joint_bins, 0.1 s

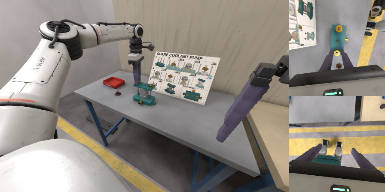R joints 125 24 -80 103 -52 104 -93, 318 -61 242, 0 0 -100, 0 -100 0, 128. L joints -52 136 48 59 119 -92 -62, 542 439 139, 0 0 -100, -92 -40 0, 34. Torso joints 279. Base. Camera 138 56 406, 64 52 -57, 63 -78 0

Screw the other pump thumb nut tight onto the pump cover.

128 128 128 128 128 128 128 255 130 129 123 128 131 130 169 67 128 128 128 128
